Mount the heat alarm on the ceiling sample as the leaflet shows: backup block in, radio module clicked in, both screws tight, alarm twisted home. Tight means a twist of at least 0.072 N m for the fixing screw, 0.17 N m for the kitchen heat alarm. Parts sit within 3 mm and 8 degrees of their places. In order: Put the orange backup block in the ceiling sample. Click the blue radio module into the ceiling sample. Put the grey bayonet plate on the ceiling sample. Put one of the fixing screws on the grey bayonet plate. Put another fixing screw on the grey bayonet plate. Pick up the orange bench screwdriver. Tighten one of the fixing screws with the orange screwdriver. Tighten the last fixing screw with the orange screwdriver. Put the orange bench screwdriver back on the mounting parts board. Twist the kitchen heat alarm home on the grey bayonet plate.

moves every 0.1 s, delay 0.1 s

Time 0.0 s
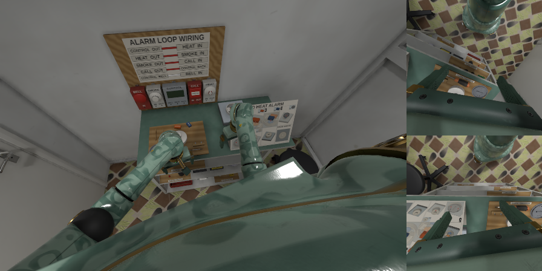C557 R539662345500600501407501462110e545612272 L475665314500600500407500462110e437603253

hold
R500501500 L500501500
R500505500e500505500 L500505500e500505500
R500509499e500511500 L500509500e500511500
R500514499e501516500 L500514499e499516500
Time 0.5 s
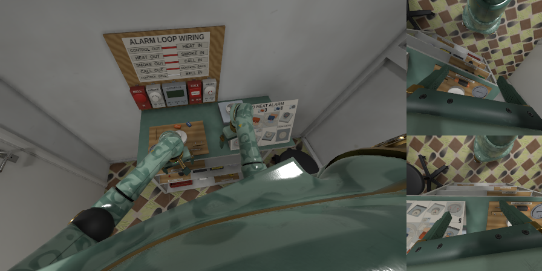C557 R539663345500600500407500462110e545612273 L475665314500600500407500462110e437602253

R500518500e500519500 L500518499e500519500
R500523500e499521500 L500523500e500521500
R500526500e498521499 L500527500e501522500
R500525500e498521499 L500525500e501521500
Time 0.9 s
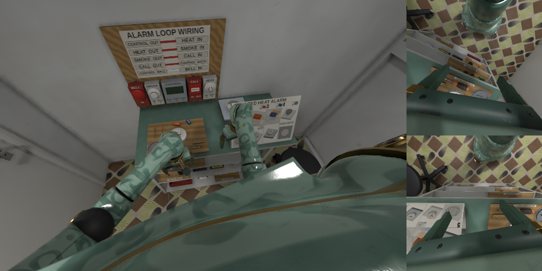C557 R539663345500600500407500462110e545611272 L475666314500600500407500462110e437602253

R500522500e500521500 L500521500e500521500
R500520499e500521500 L500520500e499521500
R500520499e500521500 L500520499e499521500
R500521500e500521500 L500521499e500521500
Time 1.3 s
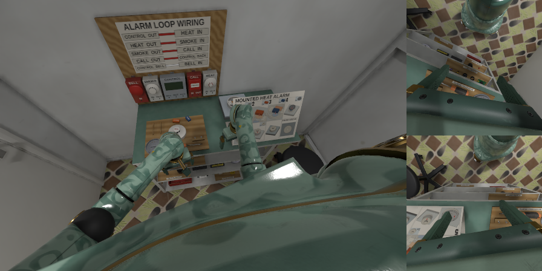C557 R539664345500600500407501462110e544611272 L475667314500600500407500462110e437602253

R500520500e500521500 L500520500e500521500
R500520500e500521500 L500520500e500521500
R500520499e500521500 L500519500e500521500
R500521499e500521500 L500521499e500521500
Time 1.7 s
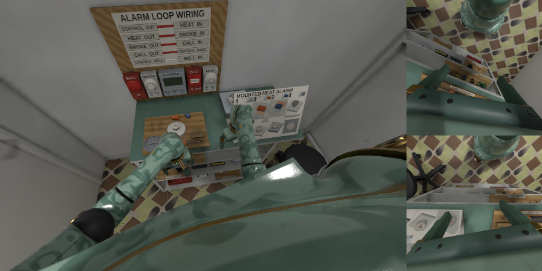C557 R539664345500600500407501462110e544611272 L476667314500600500407500462110e437602252

R500520500e500521500 L500520499e500521500
R500520500e500521500 L500520500e500521500
R500520500e500521500 L500521500e500521501
R500519499e500521500 L500520500e499521501
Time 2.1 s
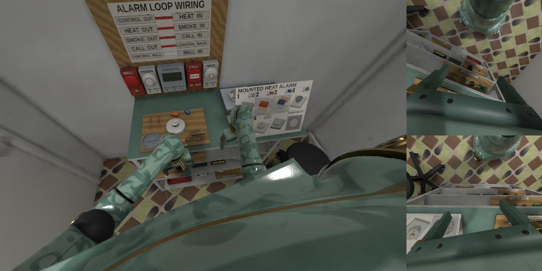C557 R540664344500600501407501462110e544611271 L476667313500600500407500462110e438603252

R500520499e500521500 L500520500e499521500
R500521500e500521500 L500520500e500521500
R500521500e500521500 L500520499e500521500
R501519500e500521500 L500520499e499521500
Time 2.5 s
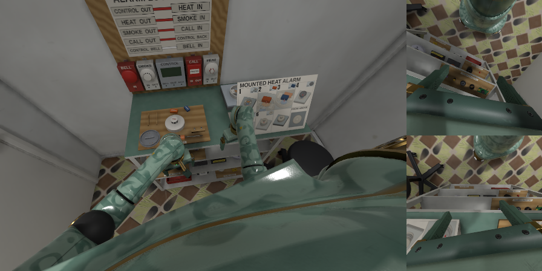C557 R540664343500600501407501462110e545613270 L476667312500600500407500462110e438604251

R501519500e500521500 L500520500e499521500
R500519499e500521500 L500519500e499521501
R499518500e500521500 L500517500e499521500
R500515500e502521501 L500515500e499521500
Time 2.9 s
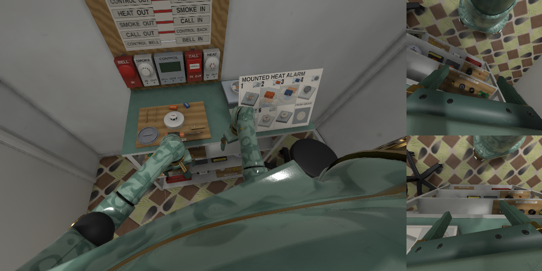C557 R540664342500600500407500462110e545612270 L477667312500600500407500462110e438603250

R500510500e502518501 L500511500e499518500
R500505500e501510500 L500505500e499510500
hold
hold
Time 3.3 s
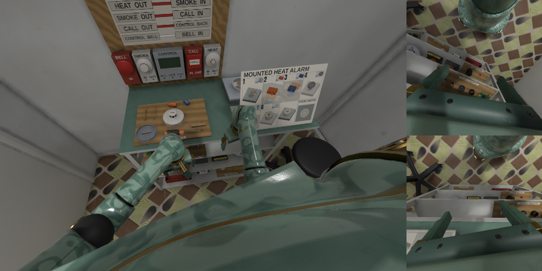C557 R541662342500600501407501462110e546613269 L477664311500600500407500462110e437605250

hold
hold
R501499499 L496497498
R502497498500500500460 L490493496
R502493496500500500460 L483487493
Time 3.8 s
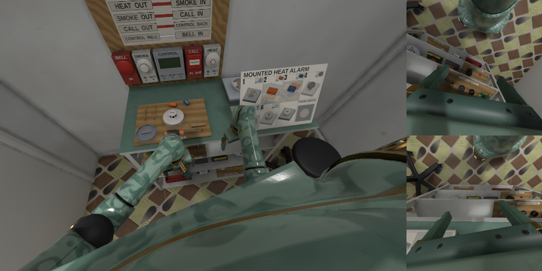C557 R541662342500600501407500462110e546613269 L476664311500600500407500462110e437605249

R502490495500500500460 L475481490
R504487494500500500474 L468475488
R506485493 L462471486
R507481492 L460470485
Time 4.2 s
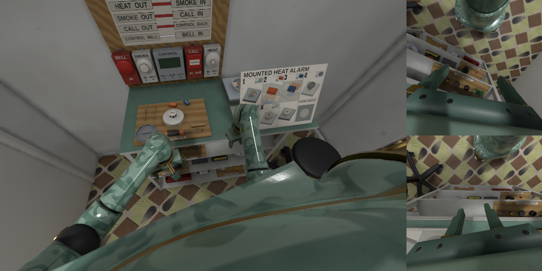C557 R542657339500600501407501462044e549614267 L464654306500600501407501462110e425606242

R508478491e522501499 L460470485
R508477490e527501500 L460469485e465489489
R509476489e532500502 L459469485
R509476489e537498505 L459470485
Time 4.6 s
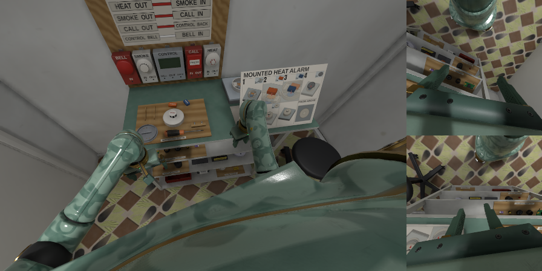C557 R546647335500600501407501462044e560614267 L447641300500600501407501462110e411602236

R509477490e544494509 L459469486e456475491
R507480492e549489512 L460469486e453467491
R506483492e547486514 L461470486e458468488
R506486493e537488512 L465473487e468474487
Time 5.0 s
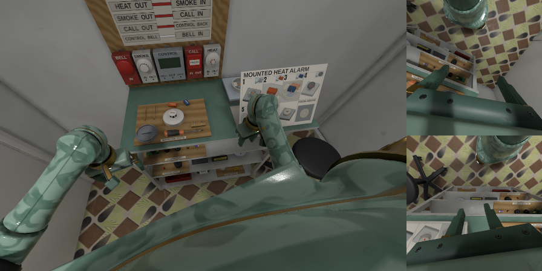C557 R549638331501600501407501462044e579610271 L429628294500600501407500462110e392591231

R505489494e526490509 L470477489e476479488
R503493496e517492506 L479484492e484485491
R502495498 L487489495e491490494
L493495498
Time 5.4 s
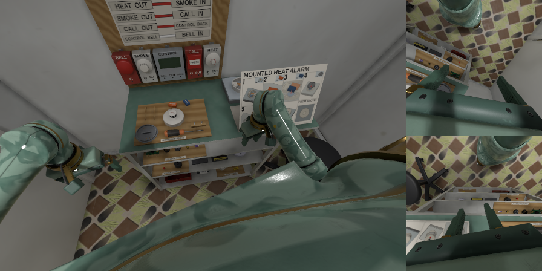C557 R551634329501600501407501462044e588607273 L418620290500600501407500462110e385584227

L498498499
hold
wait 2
R501500501
R502499503501499498500 L500500500
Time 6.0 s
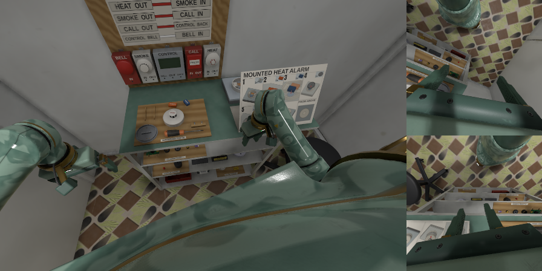C557 R551633329500600501407501462044e588607273 L417619289500600500407500462110e385584227

R503498507503497496500
R505498511505496494500
R507497515506495491500e500498508
R509495518508494489500e499498511
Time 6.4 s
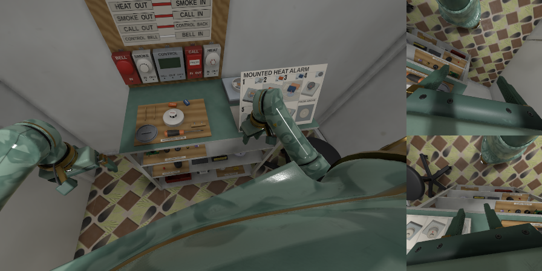C557 R552633332506600505409507459044e588606275 L417619289500600500407500462110e385584227

R511492522510493487500e500497512
R512488526511492484500e501496514
R514484529512491481500e500494516
R515479531513490479500e500494517
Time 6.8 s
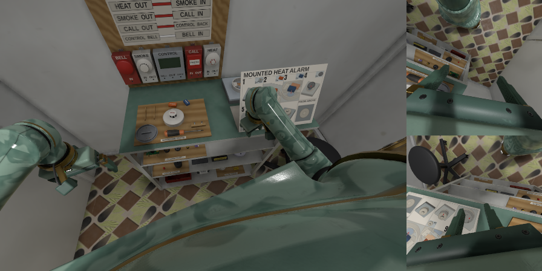C557 R557629343527594522419534452044e588604283 L417619289500600500407500462110e385583227

R516472533515490477500e501493518
R515465534516490474500e502491519
R514457534517490471500e502489520
R512450532517491469500e502488520
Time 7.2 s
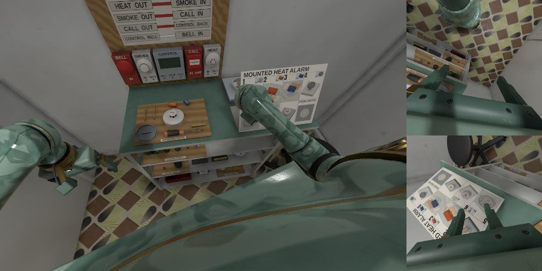C557 R564615358553571546446570453044e589600291 L417619289500600500407500462110e385583227

R510442528518492466500e503487521
R507434523519493463500e504485521
R502428517520496462500e504483521
R496424508522499461500e505481521
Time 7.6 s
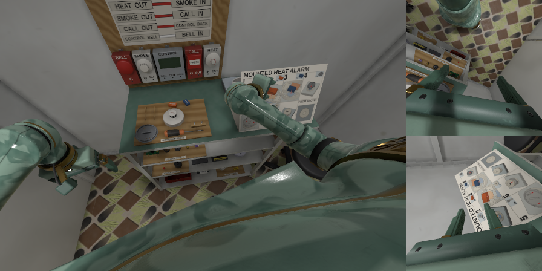C557 R568593368571530564489594469044e590595298 L417619289500600500407500462110e385583227

R490421497523501459500e506479521
R484422486524504458500e508478519
R479427475526508459500e508477518
R475433463528512459500e510476516
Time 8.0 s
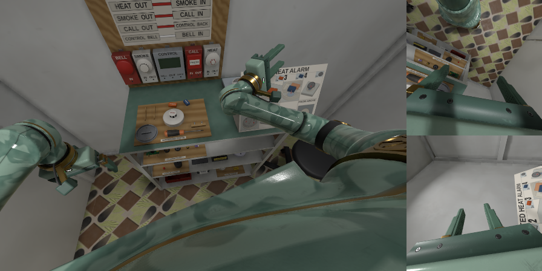C557 R562556366568456559553585503044e593585309 L417619289500600500407500462110e385584227

R472441452530517459500e512475514
R470453442532522461500e515473511
R470470435535526464500e516472508
R470488431538528467500e518472505
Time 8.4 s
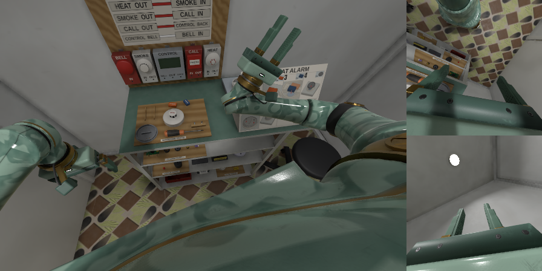C557 R551535347541411520589544511044e597576313 L417619289500600500407500462110e385583227

R472508431541529472500e518473503
R477526434544527477500e518473501
R483540439546523483500e516474500
R489550445549518489500e512477500
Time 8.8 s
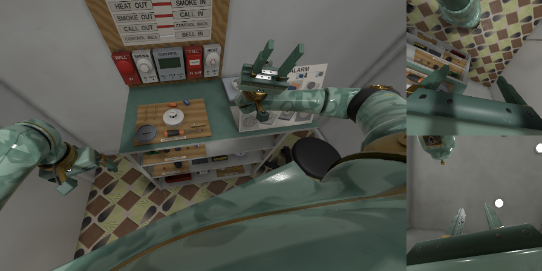C557 R538540315491414450598502479044e606562314 L417619289500600500407500462110e385583227

R494555451552512496500e508477502
R498557459555505502500e503479505
R501558472556498507500e499479508
R502558487555494510500e496481509
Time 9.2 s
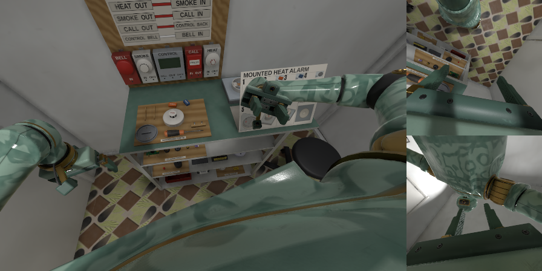C557 R536564296478472406594520472044e607554316 L417619289500600500407500462110e385584227

R504556502553491512500e496480508
R505552517550488513500e497480507
R505545530548486513500e497481506
R504536539545485511500e498483504
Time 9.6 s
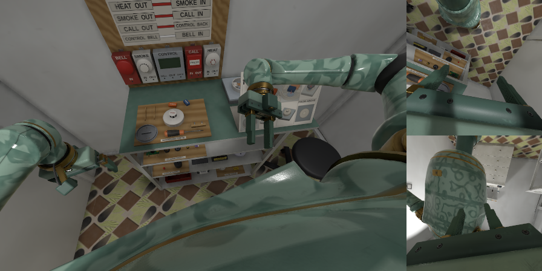C557 R538585298489535407590543506044e606547318 L417619289500600500407500462110e385584227

R503527545541484510500e499483503
R502519547537484509500e499484502
R501512547534484507500e500486501
R500505545531485506500e501487500
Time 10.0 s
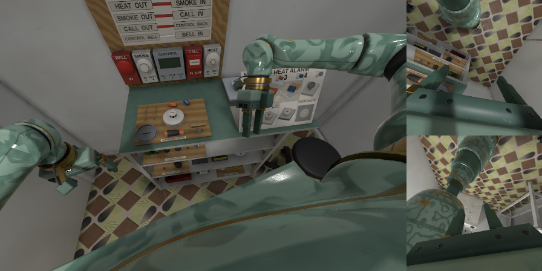C557 R539597316498582443576538552044e606540320 L417619289500600500407500462110e385584227

R498499541527486504500e499488501
R498495537523488503500
R498494532519489502500
R498493525516491502500
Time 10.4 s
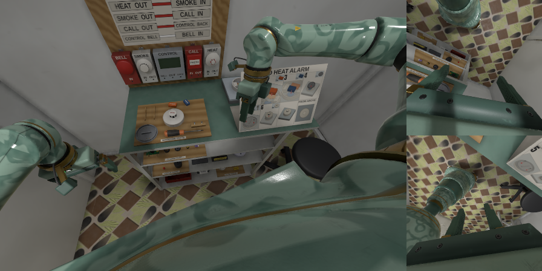C557 R539598335500598480560516578044e605535320 L417619289500600500407500462110e385583227

R498494519512494501500
R498495512508496500500
R499497506504498500500
hold
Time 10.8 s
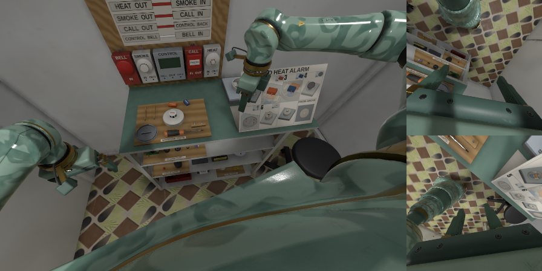C557 R538595344500600499551501586044e605534320 L417619289500600500407500462110e385584227

hold
R500500499500500500500
hold
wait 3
B501500501
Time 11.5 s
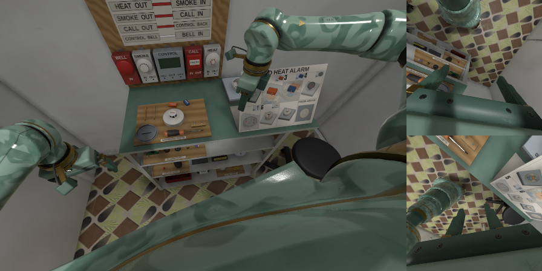C557 R538595344500600500551500586044e605534320 L417619289500600500407500462110e385584227

B503497506
B507493515
B512490524
B517487533
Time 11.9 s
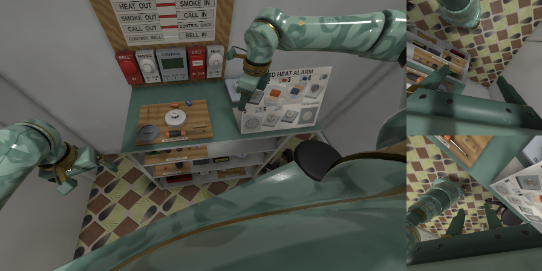C557 R538595344500600500551500586044e605534320 L417619289500600500407500462110e385584228

B521483541
B525481548
B527479553
R500500500 B529477556
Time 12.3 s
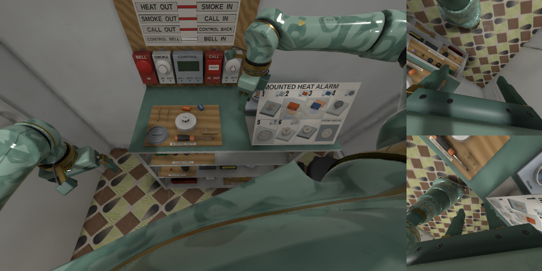C557 R538595344500600500551500586044e605534320 L417619289500600500407500462110e385584227

B530477557
B530477558
B529477556
B528478553
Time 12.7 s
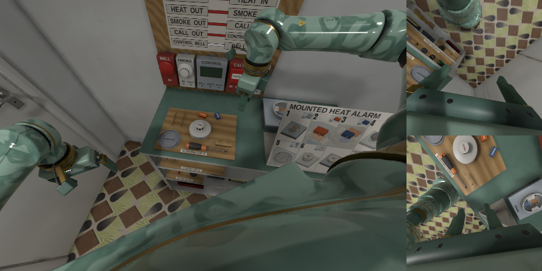C557 R538595344500600500551500586044e607534316 L417619289500600500407500462110e384584228

B525480548
B522483542
B518486535
B513489527
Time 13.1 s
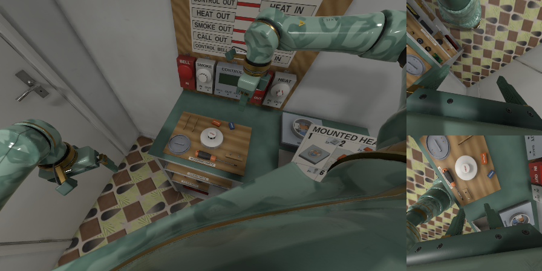C557 R538595344500600500551500586044e606534317 L417619289500600500407500462110e384584227

B509493517
B504497507
hold
hold
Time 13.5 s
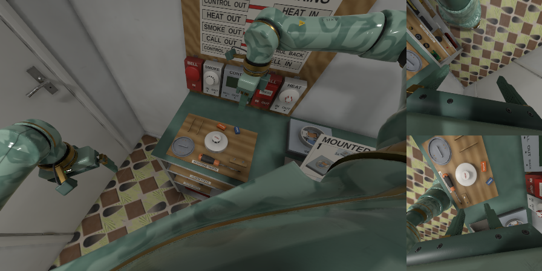C557 R538595344500600500551500586044e605534319 L417619289500600500407500462110e385583227

hold
hold
R499505503
R498512505
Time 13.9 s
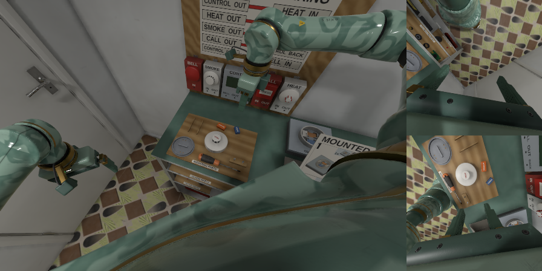C557 R537596345500600500551500586044e605534320 L417619289500600500407500462110e385584227

R497521509500501500500
R495530514500502500500
R494540518500502500500
R493546521501502500500
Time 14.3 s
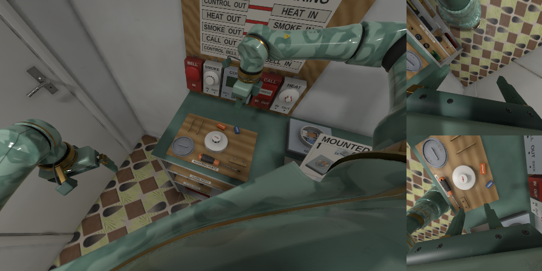C557 R536609350500600499553501585044e601539323 L417619289500600500407500462110e385584227

R493548521501502501500
R493548521501502501500
R493548522501502500500
R493548522501502500500
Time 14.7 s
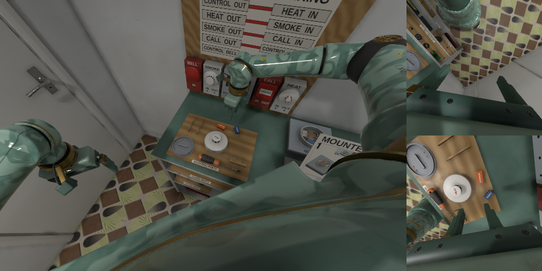C557 R532630360500600499555501583044e591549328 L417619289500600500407500462110e385584227

R493546521
R494543519501501501500
R495535515
R496527511501501500500
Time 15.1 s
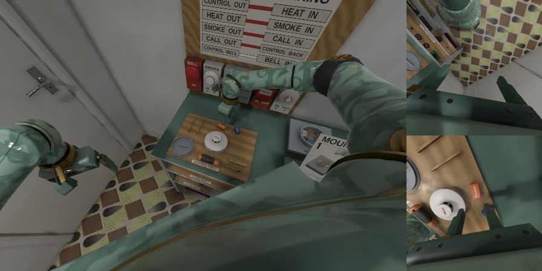C557 R530648368500600499557501582044e581560329 L417619289500600500407500462110e385583227

R497517507
R498509504
R499503502
hold
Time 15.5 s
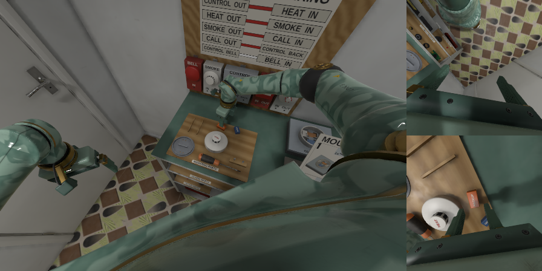C557 R529653370500600499557501582044e577563329 L417619289500600500407500462110e385584227

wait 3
R501500500
R501499501
hold
hold
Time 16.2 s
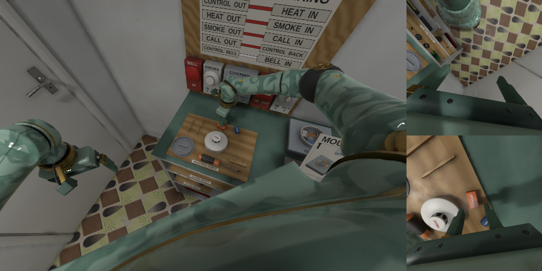C557 R529653371500600500557500582044e577563329 L417619289500600500407500462110e385584227

hold
R499503500500501500500
R497506500501502500500
R496511500501502501500
R495515501500502501500
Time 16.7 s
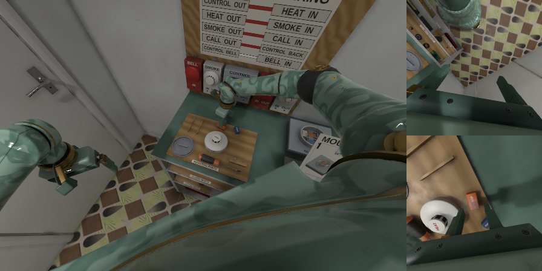C557 R529655371500600500559500581044e576564329 L417619289500600500407500462110e385584227

R497517501500502500500
R498516500
R499512500
R499508500
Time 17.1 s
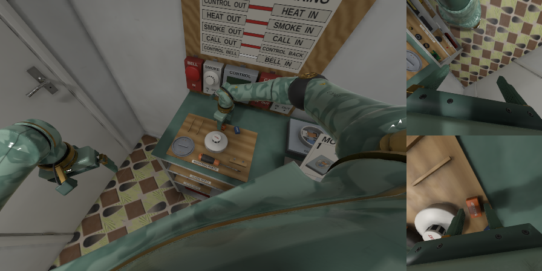C557 R527663371500600500560500580044e571569328 L417619289500600500407500462110e385584227

R500503500
hold
hold
R501499500500500500460
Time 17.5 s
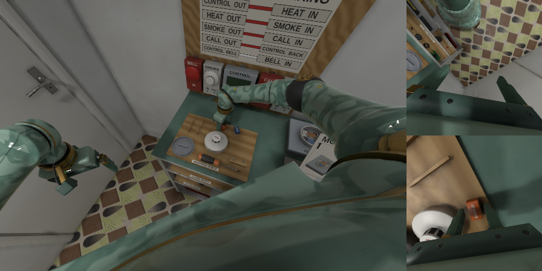C557 R527664371500600500560500580044e570570328 L417619289500600500407500462110e385584227

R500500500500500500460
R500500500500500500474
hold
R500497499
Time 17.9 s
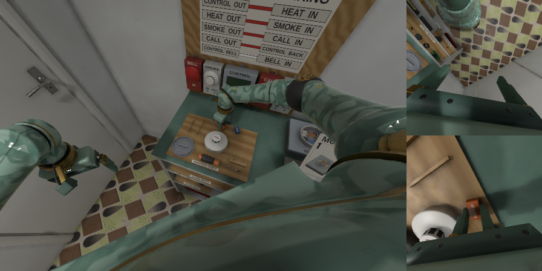C557 R527664371500600500560500580025e570570328 L417619289500600500407500462110e385584227

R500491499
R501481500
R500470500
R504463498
